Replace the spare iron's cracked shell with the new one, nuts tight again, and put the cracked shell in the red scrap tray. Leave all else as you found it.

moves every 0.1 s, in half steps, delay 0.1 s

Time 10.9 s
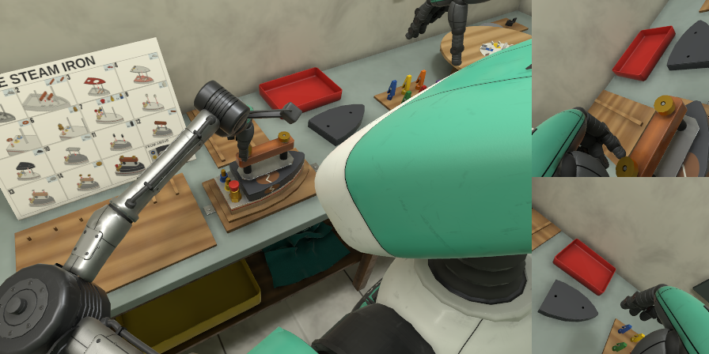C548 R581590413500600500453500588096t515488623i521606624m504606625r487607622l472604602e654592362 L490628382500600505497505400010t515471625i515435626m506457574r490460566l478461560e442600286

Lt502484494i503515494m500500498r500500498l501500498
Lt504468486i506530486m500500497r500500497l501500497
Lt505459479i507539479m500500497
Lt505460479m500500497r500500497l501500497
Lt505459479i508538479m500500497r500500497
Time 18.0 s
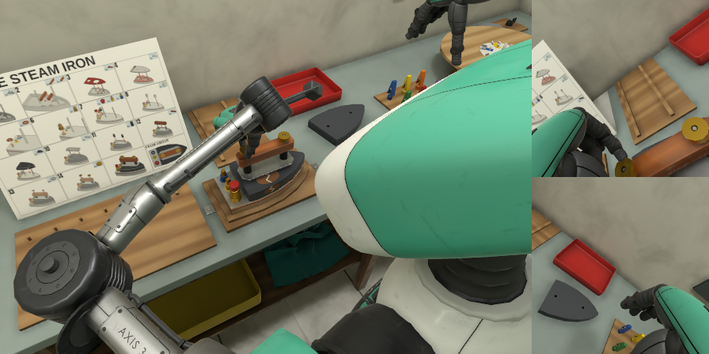C548 R581590413500600500453500588096t515488623i521606624m504606625r487607622l472604602e655592362 L490629382497600504551505414007t510468623i516437624m506455563r490457556l478458551e447597296

hold
hold
L500498500500496500500
hold
hold
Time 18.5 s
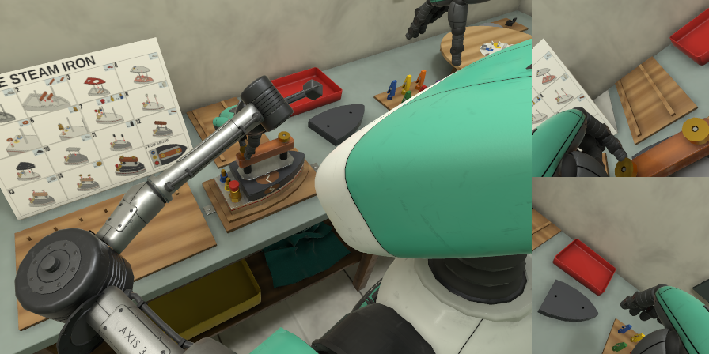C548 R581590413500600500453500588096t515488623i521606624m504606625r487607622l472604602e655592362 L490629382497600504552505415007t511469623i516437624m506455563r490457556l478458551e447597296

L500498500500496500500
hold
Lt515457476i508535482
Lt505459478
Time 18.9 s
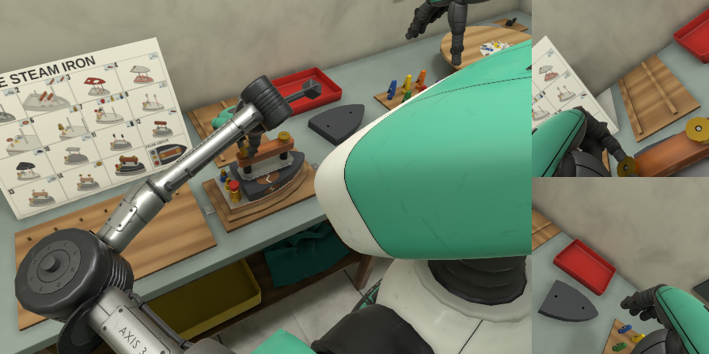C548 R581590413500600500453500588096t515488623i521606624m504606625r487607622l472604602e654592362 L489629382497600504554505416006t527468623i515438624m507455562r490457556l478458551e447597296

Lt498462479i508535481
Lt493465481i508536481
hold
Lt494473488i506529487
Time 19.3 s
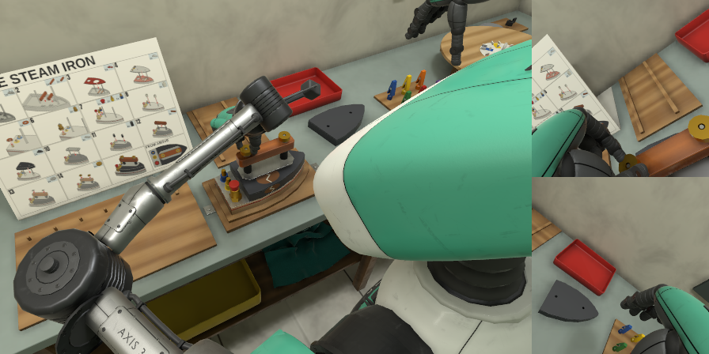C548 R581590413500600500453500588096t515488623i521606624m504606625r487607622l472604602e654592362 L489629382497600504554505416003t532464622i515438624m507455562r490457556l478458551e447597296

Lt498490497i502510497
Lt501500500i500499500
Lt501501500i500499500
L507498505t501501499i500499500
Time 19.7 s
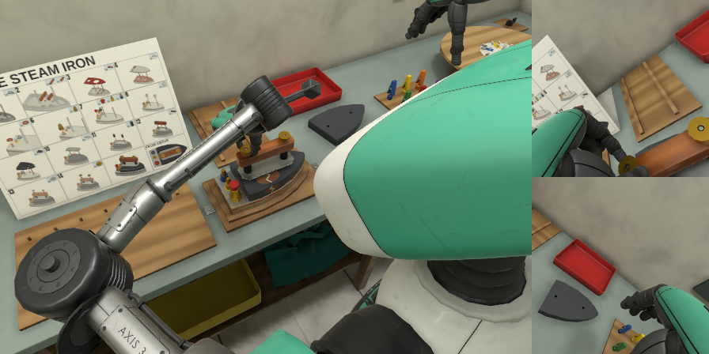C548 R581590413500600500453500588096t515488623i521606624m504606625r487607622l472604602e655592362 L490628383497600504554505416006t533466622i515435625m507455562r490457556l478458551e448597296

Lt500502499i500499499
Lt497508501i500495500m500500502r500501501l500501501
Lt490510502i500492500m500501506r500501502
Lt487508502i500494501m500500507r500502506l501502505
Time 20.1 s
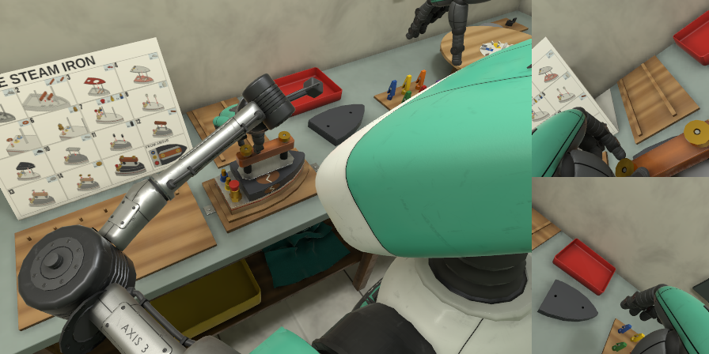C548 R581590413500600500453500588096t515488623i521606624m504606625r487607622l472604602e655592362 L490628382497600504554505416016t527474623i515429625m507456566r490458557l478459552e448597297

Lt488505501i500498500m500500506r500501504l501501504
Lt492502501i500501501m500500506r500503504l501501506
Lt495501500r500502503
Lr500501503l500501504
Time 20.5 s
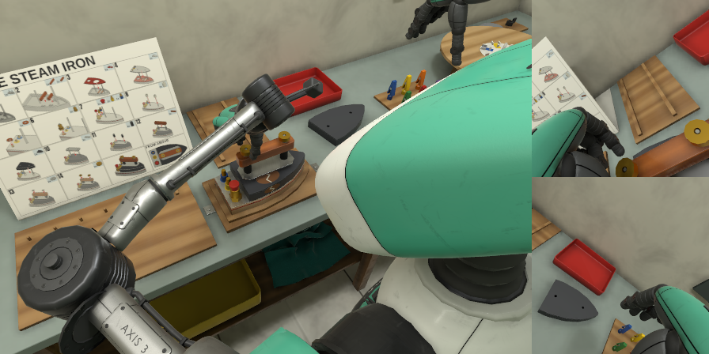C548 R581590413500600500453500588096t515488623i521606624m504606625r487607622l472604602e655592362 L490628382497600504554505416020t517477624i515428626m507456573r490461562l479461557e448597296

Lt498500500i500501500m500500502r500500502l500500502
Lr500500502l500500501
Lr500499502
hold
Lt500497500i500504500
L499500497t500495500i500506500
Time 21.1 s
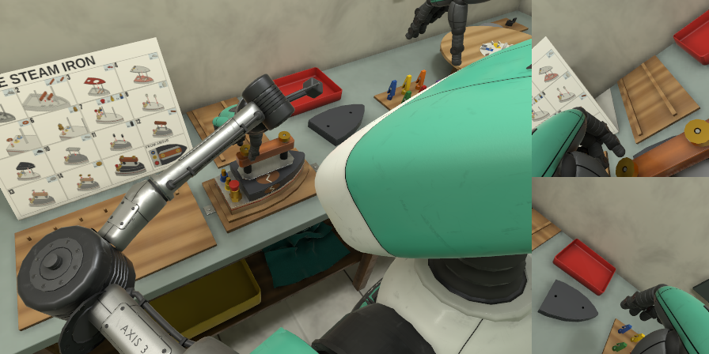C548 R581590413500600500453500588096t515488623i521606624m504606625r487607622l472604602e655592362 L490628382497600504554505416019t515477624i515430626m507456574r490460566l479461559e448597296

Lt500495500i500506500
Lt500496500i500506500
Lt500496500i500502500
Lt500498500
Lt500494499i501509498m500500499r500500499
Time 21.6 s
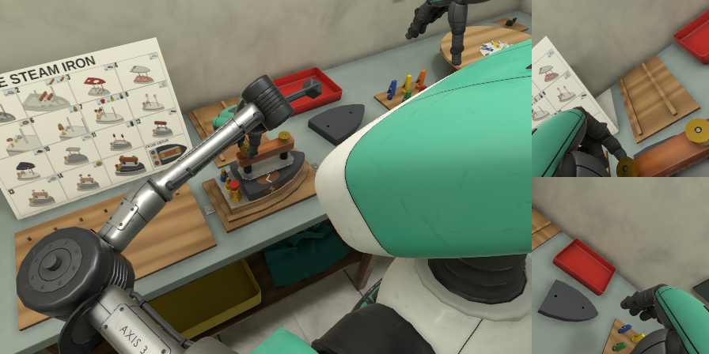C548 R581590413500600500453500588096t515488623i521606624m504606625r487607622l472604602e655592362 L490628382497600504554505416010t515471625i515435626m507456574r490460565l479461559e448597296

Lt501488496i502515495m500500497r500500497l500500497
Lt501483494i503520493l501500497
Lt502484495m500500497r500500497
Li503518494m500500497r500500497l501499498
Lm500500497l501499498
Lm500500497r500500497l500500498
L503498499500492500500m500500497r500500497l500500498
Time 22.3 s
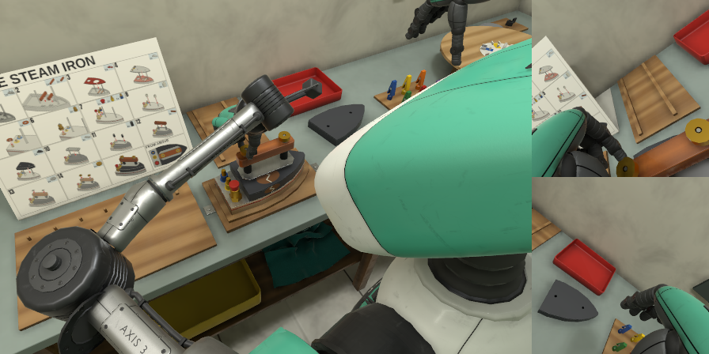C548 R581590413500600500453500588096t515488623i521606624m504606625r487607622l472604602e655592362 L490629382497600504554505416009t515471624i515436625m507456569r490460561l479460555e448597296

L503498499500454500500
L503498499500412500500m500500497r500499498l500499498e554470563
L506498502499388502500e574436574
L506498502499384502500t505484495m500500497r499499498l500499498e586416570
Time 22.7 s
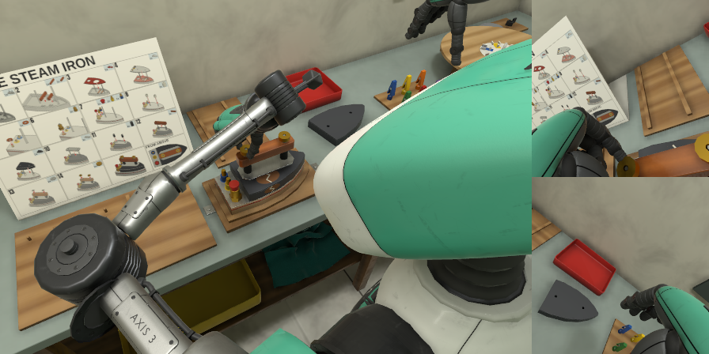C548 R581590413500600500453500588096t515488623i521606624m504606625r487607622l472604602e654592362 L490629382496600502588504453009t513470624i515437625m507456565r491459558l479459552e456591306

L504498501497382501500e595416560
L503498503499390502500t505488497i502513496r500499499e601422550
L501496503499428502500t501496499i501504499m500500501r500500501l500500501e571448529
L501496503502470501500t499501500i500499500r501500501
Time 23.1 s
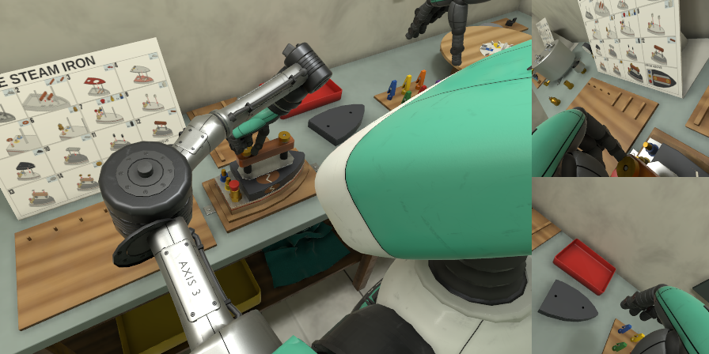C548 R581590413500600500453500588096t515488623i521606624m504606625r487607622l472604602e654592362 L490629382495600498598505518009t513470624i515437625m507456564r490459557l478459551e474576316

Lt499502500i500499500
Lt500502500i500499500
Lt501502500i500499500
Lt501505500i500495499m500500502r500501501l500501501
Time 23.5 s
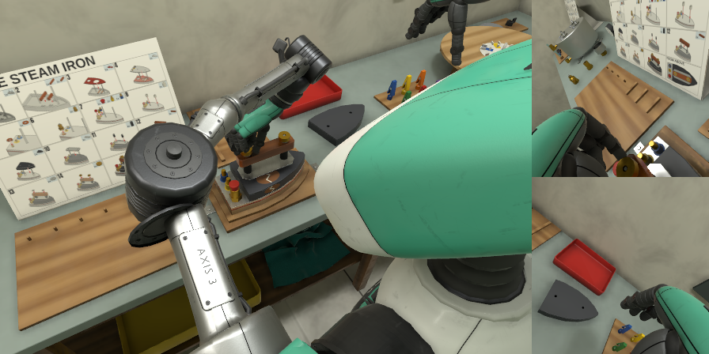C548 R581590413500600500453500588096t515488623i521606624m504606625r487607622l472604602e654592362 L490628382495600499597505524013t512473624i515434626m507456565r491459558l478459552e475576316

Lt502504500r499501502l500500502
Li500497500m499500506r499501506l501502505
Lt502501500m499500506
Lm499500506l500500503
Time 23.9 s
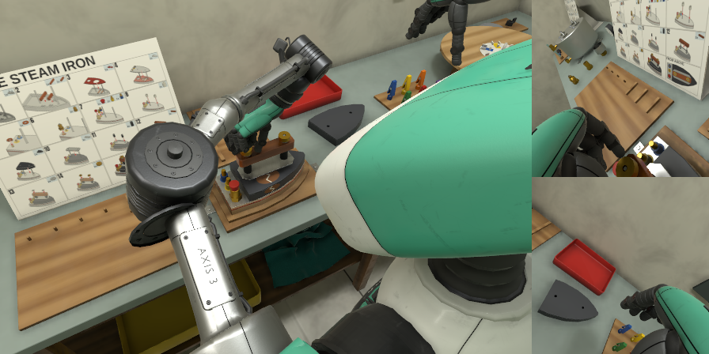C548 R581590413500600500453500588096t515488623i521606624m504606625r487607622l472604602e654592362 L490628382495600499597505524019t514477624i515429625m506456570r490460563l479461557e475576316

Lm500501503r500500502l500500502
Lt501500501m500500502r500500502l500500502
hold
hold
L500498500500550500500m500500501e467474472
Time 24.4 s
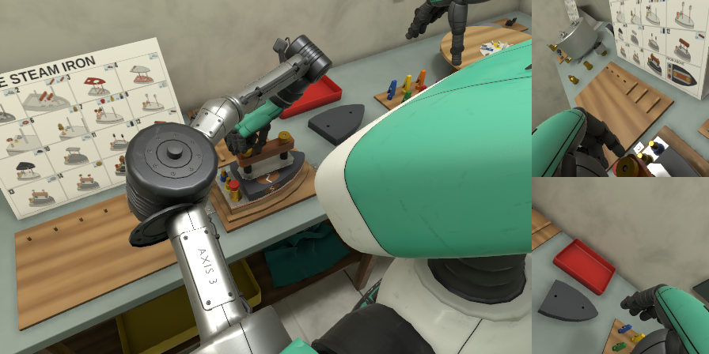C548 R581590413500600500453500588096t515488623i521606624m504606625r487607622l472604602e654592362 L490628382495600499597505524019t515477625i515429626m506457573r490460565l479461559e475576316

L498498499500600500500r500500501e439450443
L497496497500624500500
L499498496500626500500
L501498498500626500500
